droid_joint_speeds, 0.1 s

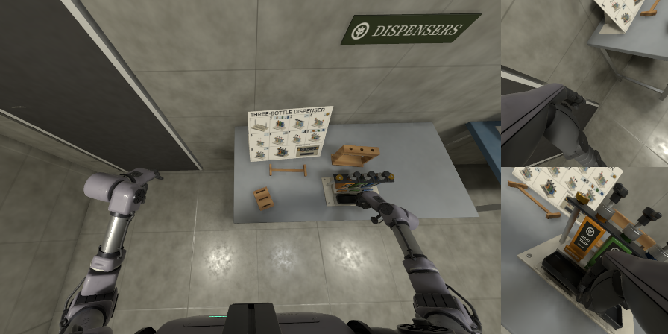R joints -14 45 74 74 -34 -35, 344 -560 39, -2 5 -100, 99 12 -2, 0, tips 15 40 124, 21 53 125, 5 51 124, -12 42 56, -28 40 51. L joints -6 35 122 29 -88 -2, 394 404 240, -22 22 -95, -92 26 28, 96, tips 15 12 123, 26 -105 124, 5 -106 125, -16 -106 122, -40 -102 103. Torso joints 729. Base. Camera 216 -1 917, 36 -1 -93, -3 -100 0

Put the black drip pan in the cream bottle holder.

[0.16, -0.04, -0.20, 0.03, -0.03, -0.07, 1.00, 0.000, 0.000, 0.000, 0.000, 0.000, 0.000, 0.000, 0.000, 0.000, 0.000, 0.000, 0.000, 0.000, 0.000, 0.000, 0.01, -0.01, 0.00, -0.01, 0.00, -0.01, 0.00, 0.000, 0.000, 0.000, 0.000, 0.000, 0.000, 0.000, 0.000, 0.000, 0.000, 0.000, 0.000, 0.000, 0.000, 0.000, 0.000, 0.000, 0.000, 0.00]
